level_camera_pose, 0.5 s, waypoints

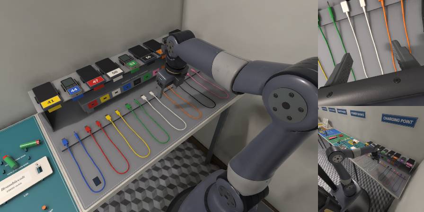R 23 489 544, -16 97 20, 76 -1 65, 72. Base. Camera 597, -2 73 68, 100 2 0
R506622386484597520576499565072 B500500500

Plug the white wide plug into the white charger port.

R489626391467585541577500563025
